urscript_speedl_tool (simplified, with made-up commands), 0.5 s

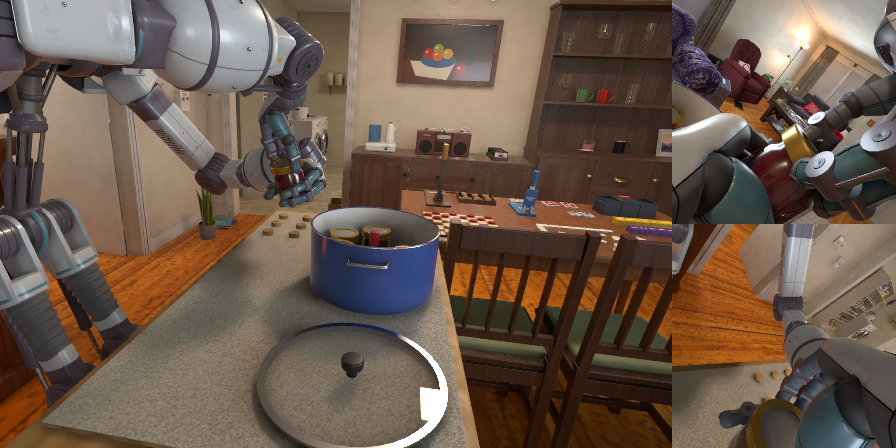R -104 149 874, 22 96 18, -48 -6 87, 62, tips 20 16 153, 34 100 155, 8 98 154. L -113 224 857, -57 33 -75, -79 4 62, 29, tips 21 -28 152, 33 -84 154, 9 -70 153. Base. Camera 442, 1 32 95, 100 -4 0

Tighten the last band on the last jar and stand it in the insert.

right: speedl(in_tool([-0.001, -0.007, 0.002, -0.05, 0.03, 1.41]), a=5)
right: rq_move(154)
right: set_thumb([0.000, 0.000, 0.000])
right: set_index([0.000, 0.000, 0.000])
right: set_middle([0.000, 0.000, 0.000])
left: speedl(in_tool([0.000, -0.009, -0.002, 0.23, -0.01, -0.01]), a=5)
left: rq_move(225)
left: set_thumb([0.000, 0.000, 0.000])
left: set_index([0.000, 0.000, 0.000])
left: set_middle([0.000, 0.000, 0.000])
set_base([0.000, 0.000, 0.000])
